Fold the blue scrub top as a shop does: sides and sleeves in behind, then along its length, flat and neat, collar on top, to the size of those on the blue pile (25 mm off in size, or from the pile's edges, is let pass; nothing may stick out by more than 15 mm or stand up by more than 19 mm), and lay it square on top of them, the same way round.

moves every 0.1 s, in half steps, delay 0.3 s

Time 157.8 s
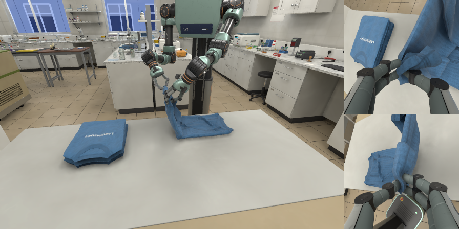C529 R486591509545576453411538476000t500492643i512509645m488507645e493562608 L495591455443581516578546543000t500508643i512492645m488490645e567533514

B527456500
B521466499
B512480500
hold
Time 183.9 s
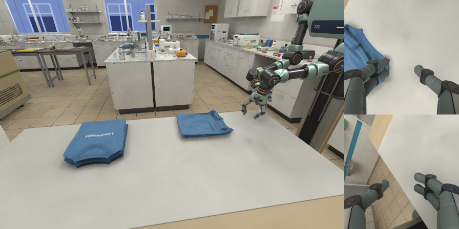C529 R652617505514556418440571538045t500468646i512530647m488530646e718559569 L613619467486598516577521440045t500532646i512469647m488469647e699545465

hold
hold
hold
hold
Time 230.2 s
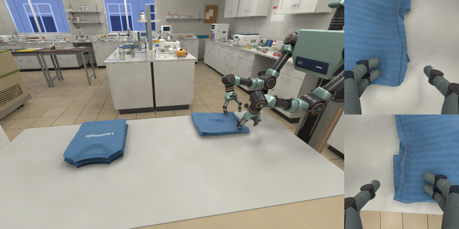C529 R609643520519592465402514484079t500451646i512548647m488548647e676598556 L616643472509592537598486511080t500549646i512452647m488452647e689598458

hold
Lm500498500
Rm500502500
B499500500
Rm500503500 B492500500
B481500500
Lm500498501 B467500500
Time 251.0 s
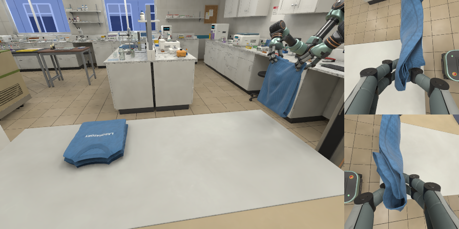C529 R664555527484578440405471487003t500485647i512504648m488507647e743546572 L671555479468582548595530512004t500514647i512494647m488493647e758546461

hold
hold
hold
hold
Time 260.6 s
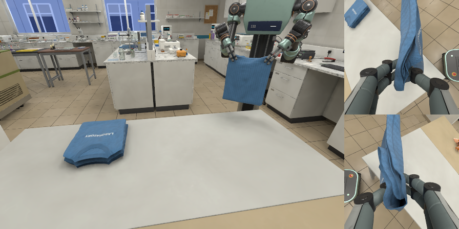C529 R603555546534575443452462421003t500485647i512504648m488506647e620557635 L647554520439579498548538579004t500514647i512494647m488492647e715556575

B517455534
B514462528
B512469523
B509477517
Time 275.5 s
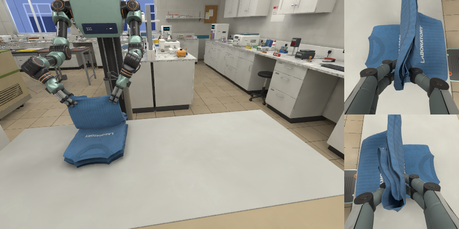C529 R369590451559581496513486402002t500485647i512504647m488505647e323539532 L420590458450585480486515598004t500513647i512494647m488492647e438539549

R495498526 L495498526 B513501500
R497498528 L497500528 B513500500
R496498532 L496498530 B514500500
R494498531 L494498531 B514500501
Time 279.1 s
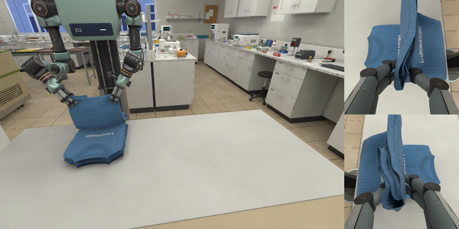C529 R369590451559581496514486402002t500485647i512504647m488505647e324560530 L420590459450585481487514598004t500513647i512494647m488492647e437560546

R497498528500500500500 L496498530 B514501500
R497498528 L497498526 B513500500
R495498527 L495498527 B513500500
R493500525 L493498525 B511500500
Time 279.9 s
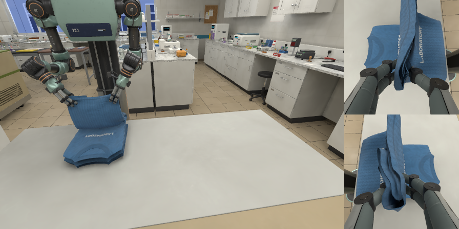C529 R369590451559581496513486402002t500485647i512504647m488505647e324558531 L420590458450585481487514598004t500513647i512494647m488492647e435558546

R498498518 L499500516 B508501500
R497498518 L497498518 B508500500
R497498516 L497498518 B507500500
R496498511 L497498514 B506500500
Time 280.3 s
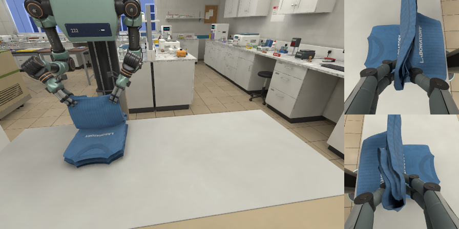C529 R369590451559581496513486402002t500485647i512504647m488505647e324557531 L420590458450585481487514598004t500513647i512494647m488492647e435557546

R498500512 L498498512 B505500500
R500498510 L500498510 B504500500
R500498508 L498498508 B503500500
R498498508 L498498508 B503500500
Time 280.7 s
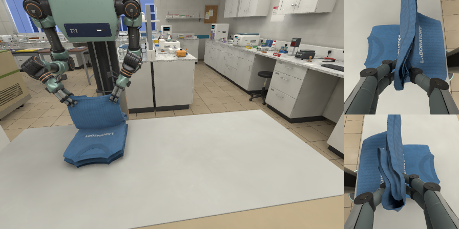C529 R369590451559581496513486402002t500485647i512504647m488505647e324557531 L420590458450585481487514598004t500513647i512494647m488492647e435556546

hold
hold
hold
hold
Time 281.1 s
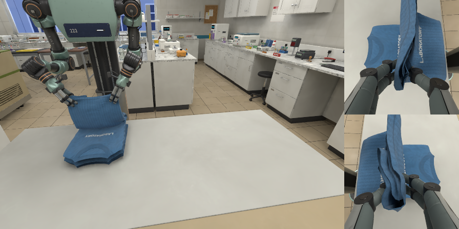C529 R369590451559581496513486402002t500485647i512504647m488505647e324556531 L420590459450585481487514598004t500513647i512494647m488492647e434556546

hold
R500500498 L500500500
R501502496502498500500 L501502496502500500500
R502504492504498501500 L502506490506498501500
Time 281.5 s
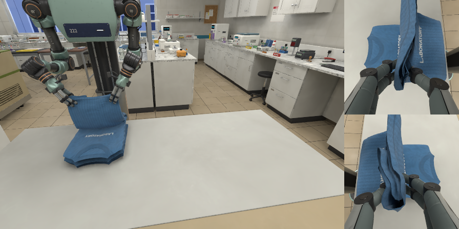C529 R369590451559581496513486402002t500485647i512504647m488505647e324556531 L420590458450585481487514598004t500513647i512494647m488492647e434556546

R500508488508500502500 L503508486508498502500
R502512482510500500500 L501512484510500502500
R502514480512500500500 L502514482512500502500
R503516476512500502500 L502518478514500501500
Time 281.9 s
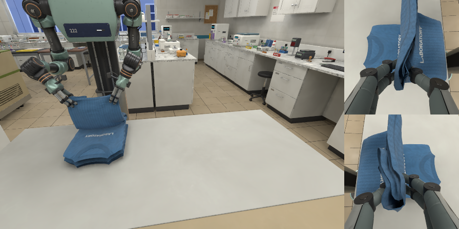C529 R369591450559581498514487402002t500485647i512504647m488505647e324557529 L420591457450585483486512598004t500513647i512494647m488492647e435556544

R503518474514500503500 L503520474514500501500
R505520473516500503500 L504520470514500501500
R506522471516500501500 L506522471516500503500
R506524471516500501500 L505524473516500503500
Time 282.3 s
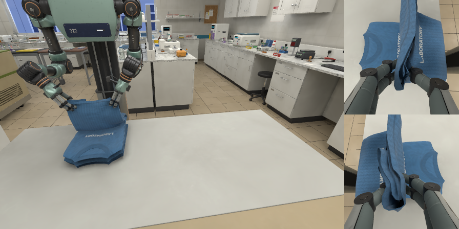C529 R370594446558581505514496401002t500485647i512503647m488505647e325558522 L420594453449586490486503599003t500513647i512494647m488492647e437558537

R503524472514500503500 L503524472514500503500
R503522474514500503500 L503522472514500501500
R503524474514500503500 L503524472514500501500
R503524472514500503500 L503524472514500501500
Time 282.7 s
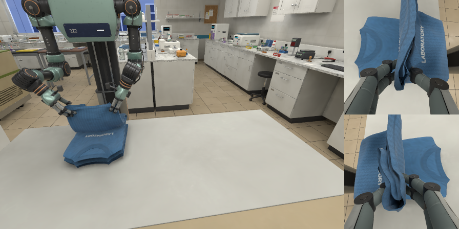C529 R371599439557581514514508401002t500485647i512503647m488505647e326560511 L421599447447585500486492599003t500513647i512494647m488493647e440560526

R503524472514500503500 L503524472512500502500m500515493
R503524472512500502500 L505524473512500502500
R503526472514500503500 L505526473514500501500
R503526472514500503500 L503526474514500501500
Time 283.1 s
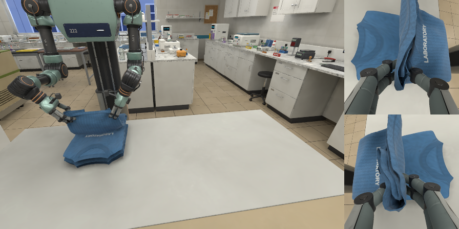C529 R372605434556580522514518403002t500485647i512503647m488505647e328560501 L422604441447584508487482597003t500513647i512494647m488493647e441559516

R503524472512500500500 L503526474512500502500
R503524474510500500500 L503526474510500502500
R503526476510500502500 L503524474510500500500
R505526476510500502500 L503526476510500500500
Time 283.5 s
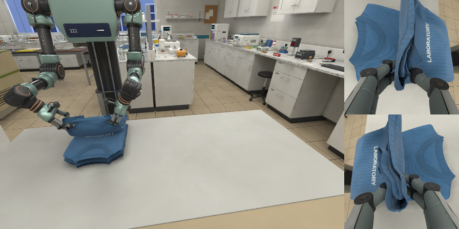C529 R373610428554578530514528405002t500485647i512503647m488505647e329558490 L423610435445582517487472595003t500514647i512494647m488493647e444558505

R505528476508500502500 L503526476508500502500
R505528476506500501500 L505528476506500501500
R503528476504500501500 L503528476506500501500
R502526478504500501500 L502528480
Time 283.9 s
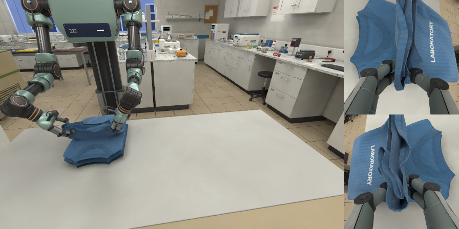C529 R373616422554576536514535407002t500485647i512504647m488505647e331555480 L423616430445580523488465593003t500514647i512494647m488493647e446555495

R502526480 L502526480
R503522482 L503522482
R503520486 L503518486
R502516488 L502516490
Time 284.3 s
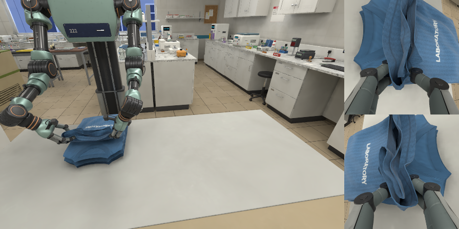C529 R374622417553575539514538409002t500485647i512504647m488505647e332551470 L424622425444579526488461592003t500514647i512494647m488493647e447550485

R502512492 L502512492
R501508494 L501508494
R500504498 L500506498
hold
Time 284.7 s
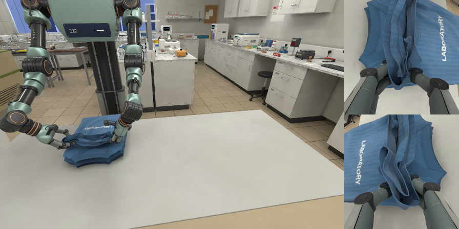C529 R375627414553575539514538409002t500485647i512504647m488505647e333546462 L424627422444579526488462592003t500514647i512494647m488493647e449546479

R500498502 L500498502
hold
hold
L500498502
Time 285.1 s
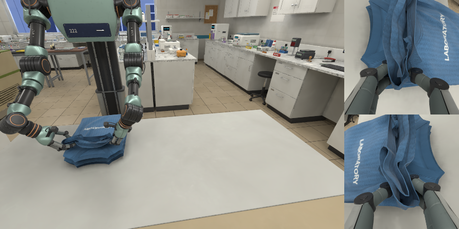C529 R375628413553575539514538409002t500485647i512504647m488505647e334544459 L425628421444579526488462592003t500514647i512494647m488493647e449544476

hold
hold
R500498502
hold
hold
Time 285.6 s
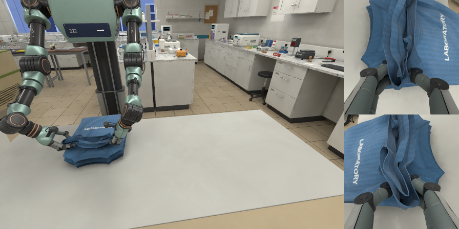C529 R375628413553575539514538409002t500485647i512504647m488505647e334544459 L425628421444579526488462592003t500514647i512494647m488493647e449544476

R500496502
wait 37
R500496502e500504500 L500496502e500504498
Re498518508 Le499516506
Re499532516 Le498528512
Re498540518 L499496504e497538514
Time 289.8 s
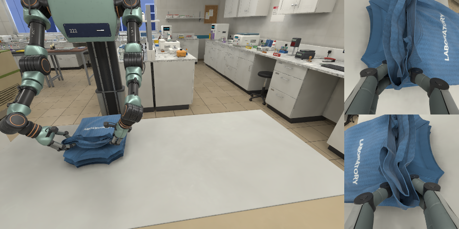C529 R375628413553575539514538409002t500485647i512504647m488505647e334543458 L425628421444579526488462592003t500514647i512494647m488493647e449544476

Re498546518 Le497544516
Re498550518 Le497548514
R500496502e499552516 Le498548512
Re497552514 Le498548510
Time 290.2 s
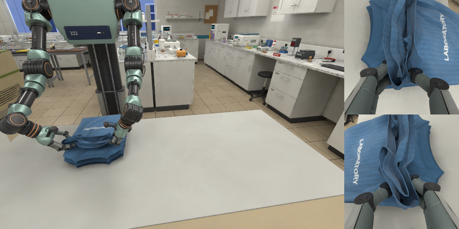C529 R375628413553575539514538408002t500485647i512504647m488505647e333549462 L425628421444579525488462592003t500514647i512494647m488493647e449550479

Re498546510 Le498544508
Re498542508 L500498502e499540504
R500498502e499536504 Le500534502
R500500502e500528502 L500500502e500526500
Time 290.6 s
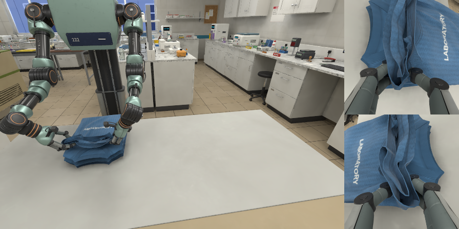C529 R375628413553575539513538408002t500485647i512504647m488505647e333560466 L425628421444579525488462592003t500514647i512494647m488493647e448560482

Re500518500 Le500518498
hold
hold
hold
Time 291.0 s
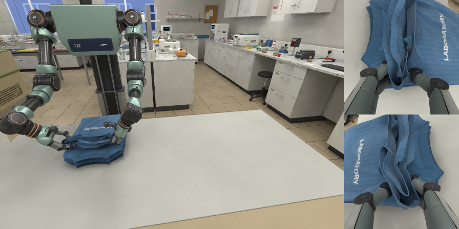C529 R375628413553575539513538408002t500485647i512504647m488505647e332568468 L425628421444579525488462592003t500514647i512494647m488493647e447568484

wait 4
R500498500 L500498500
R500498498t500520491i500488494m500489495 L500498498t500483492i500511495m500512495
R501498496t500510495i500500497m500500498 L501498496502500498500t500492496i500502498m500502498
R501498496502500500500t500505498i500505499m500504500 L501498496t500498498i500496499m500497499
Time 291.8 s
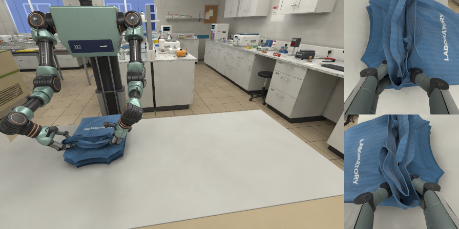C529 R375628413553575539514538408002t500485647i512504647m488505647e332570468 L425628421444579526488462592003t500514647i512494647m488493647e447569484

R501496494t500497498i500513499m500511500 L500496492t500505499i500490500m500490500
R500496492t500500499i500507500m500506500 L500496492t500501499i500494499m500495499
R500496490t500493498i500512499m500512499 L502496490502500500500t500507499i500489499m500489499
R500496490502500500500t500496499i500505500m500505500 L502496490t500504500i500495500m500495500
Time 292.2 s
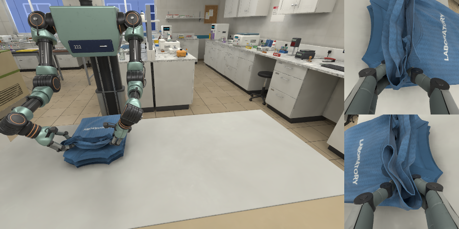C529 R375628412553575539514538409005t500486647i512507647m488508647e333569467 L425628420445579526488461591006t500514646i512491647m488491647e447568482

R502494488t500493500i500507500m500507500 L502496490t500508499i500494500m500494500
R502496490502500500500 L500496490t500505500i500496500m500496500
R502496490t500495500i500505500m500505500 L500496490502500500500t500505500i500495500m500495500
R500496490502500500500t500496500m500504500 L500496490t500504500i500495500m500495500
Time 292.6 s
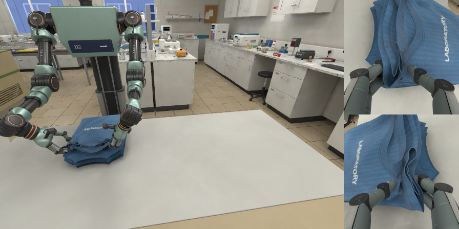C529 R375627410553575540514539409020t500481645i512519646m488519646e333567464 L425627417444579527488460591022t500520645i512481646m488481646e448566479

R500496490t500495500i500504500m500505500 L502496490t500504500i500495500m500495500
R500496490t500496500i500504500m500504500 L502496490t500504500i500495500m500495500
R502496490t500495500i500505500m500505500 L502496490502500500500t500504500i500496500m500496500
R502496490502500500500t500496500m500504500 L500496490t500505500i500496500m500496500
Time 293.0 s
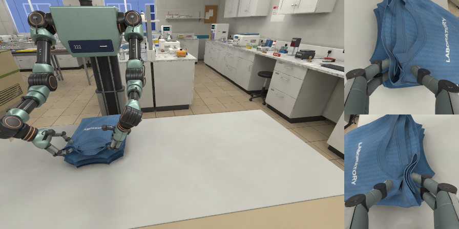C529 R375627407553574541513541410031t500476645i512524647m488523646e333564460 L425627415444578528488459590033t500525645i512476646m488476646e448564476

R500496490t500495500i500505500m500505500 L500496490i500496500m500496500
R500496490m500504500 L500496490502500500500t500504500i500496500m500496500
R499496494t500497500i500503500m500503500 L502494492
R501494496500500500500i500502500 L501494496
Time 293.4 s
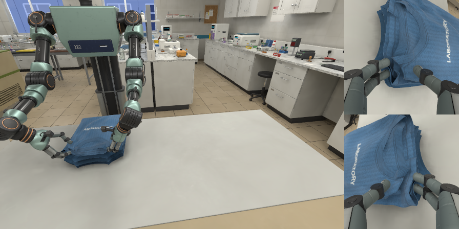C529 R376627405553574542513542410041t500470645i512529647m488529647e334562456 L425627412444578529488458590043t500530645i512471646m488471646e449561472

R500496500502500500500
L500496502
R499496504
hold
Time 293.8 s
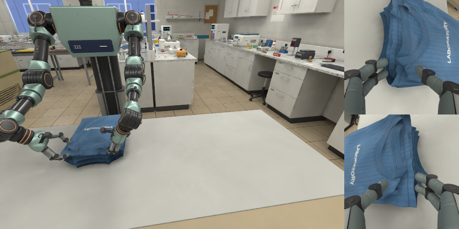C529 R376626403553573543513542410048t500467645i512532647m488532647e334559453 L426626410444577530488457589050t500534645i512467646m488467646e450558469

hold
L499496504
hold
hold
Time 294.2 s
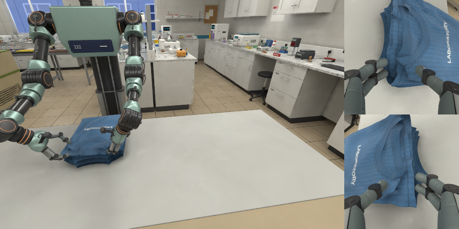C529 R376626403553573543513543411049t500466645i512533647m488532647e334558453 L426626410444577530488457590050t500534645i512467646m488467646e450558469

R502494502494500501500 L499494504496500499500
R501490504489500502500 L499490504491500496500
R500484508481500504500 L499486506483500495500
R498480510475500505500 L498482510475500491500
R498482512468498506500 L500482512471500490500
R498484512466498506500 L499484514469500490500
